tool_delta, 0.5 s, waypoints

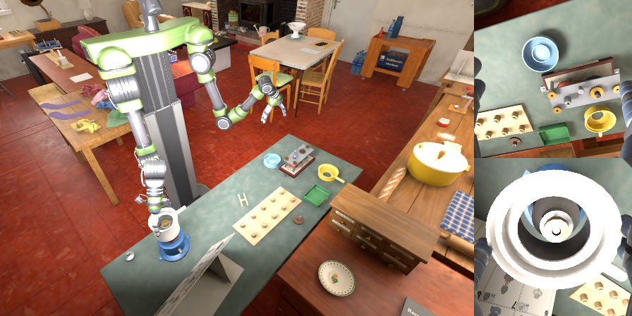R -339 872 612, 0 100 1, 7 -1 100, 117, tips 0 -67 146, 12 66 147, -12 66 147. L 202 808 1288, 0 100 0, 91 0 41, 126, tips 0 75 145, 12 -74 147, -12 -74 147. Base. Camera 1875, -2 66 75, 100 3 0

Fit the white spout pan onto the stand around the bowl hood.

R500500530500500500485t500511503i500489503m500492502 B500500500
